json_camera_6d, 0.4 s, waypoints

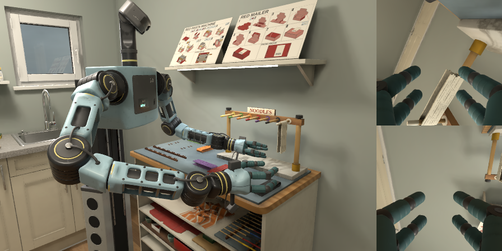R 219 134 699, 91 -10 39, -40 -17 90, 36, tips 18 -26 131, 19 26 131, -19 26 131, -19 -26 131. L 346 119 1145, 91 18 -38, 33 26 91, 48, tips 18 32 131, 19 -32 131, -19 -32 131, -19 32 131. Base. Camera 1368, -2 -98 -20
{"right": {"position": [0.219, 0.134, 0.699], "rotation": [0.021, 0.980, 0.200, -0.403, -0.175, 0.898], "gripper": 0.036, "thumb": [0.018, -0.026, 0.131], "index": [0.019, 0.026, 0.131], "middle": [-0.019, 0.026, 0.131], "ring": [-0.019, -0.026, 0.131]}, "left": {"position": [0.346, 0.119, 1.145], "rotation": [-0.259, 0.949, -0.182, 0.329, 0.264, 0.907], "gripper": 0.048, "thumb": [0.018, 0.032, 0.131], "index": [0.019, -0.032, 0.131], "middle": [-0.019, -0.032, 0.131], "ring": [-0.019, 0.032, 0.131]}, "base": [0.000, 0.000, 0.000]}

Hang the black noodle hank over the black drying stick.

{"right": {"position": [0.219, 0.134, 0.699], "rotation": [0.020, 0.980, 0.200, -0.403, -0.175, 0.898], "gripper": 0.036, "thumb": [0.019, -0.026, 0.132], "index": [0.019, 0.026, 0.131], "middle": [-0.019, 0.026, 0.131], "ring": [-0.019, -0.026, 0.131]}, "left": {"position": [0.324, 0.167, 1.111], "rotation": [-0.536, 0.722, -0.437, -0.112, 0.452, 0.885], "gripper": 0.049, "thumb": [0.018, 0.033, 0.131], "index": [0.019, -0.032, 0.131], "middle": [-0.019, -0.032, 0.131], "ring": [-0.019, 0.033, 0.131]}, "base": [0.000, 0.000, 0.000]}
